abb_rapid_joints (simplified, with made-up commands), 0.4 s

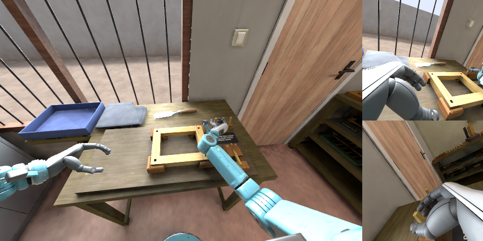R joints 26 9 -26 81 -57 -68 159, 629 -291 96, 96 -7 -28, -7 -100 -1, 25, tips 15 26 125, 21 67 125, 4 67 125. L joints -36 98 10 124 6 8 132, 407 230 180, -4 -82 -58, -100 5 0, 56, tips 15 -11 124, 21 -82 126, 4 -82 126. Torso joints 315. Base. Head -9 43. Camera 148 -12 576, 72 -11 -68, -15 -99 0
T_ROB_R: MoveAbsJ [26.2,9.3,-25.6,81.3,-57.2,-67.8,159.3], v10, fine, tool0;
T_ROB_R: g_MoveTo 25.3;
T_ROB_R: Set_thumb [15.3,26.4,124.6];
T_ROB_R: Set_index [21.2,66.8,125.1];
T_ROB_R: Set_middle [3.8,66.7,125.5];
T_ROB_L: MoveAbsJ [-36.3,98.1,10.2,123.7,6.4,8.1,131.9], v10, fine, tool0;
T_ROB_L: g_MoveTo 56.1;
T_ROB_L: Set_thumb [14.9,-11.2,124.5];
T_ROB_L: Set_index [20.8,-82.4,125.6];
T_ROB_L: Set_middle [4.2,-82.3,125.9];
Set_torso [314.8];
Set_base [0.0,0.0,0.0];
Set_head [-8.6,42.9];

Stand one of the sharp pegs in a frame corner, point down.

T_ROB_R: g_MoveTo 8.3;
T_ROB_R: Set_thumb [15.4,36.0,124.6];
T_ROB_R: Set_index [21.2,59.7,125.1];
T_ROB_R: Set_middle [3.8,56.6,125.6];
T_ROB_L: Set_thumb [14.7,-11.3,124.5];
T_ROB_L: Set_index [20.8,-82.6,125.6];
T_ROB_L: Set_middle [3.7,-82.9,125.8];
Set_base [0.1,-0.1,0.0];
